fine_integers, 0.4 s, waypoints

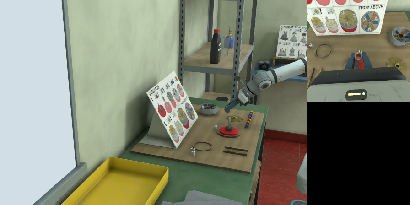R 536 257 139, 68 17 -71, 24 -97 1, 23. Base. Camera -25 1949 799, 48 -81 -34, -86 -51 0
53626,25704,13913,-28101,-3544,-11485,2302,0,0,0

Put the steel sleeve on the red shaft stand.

51494,27341,13050,-28183,-3049,-11717,1706,5,1,-1
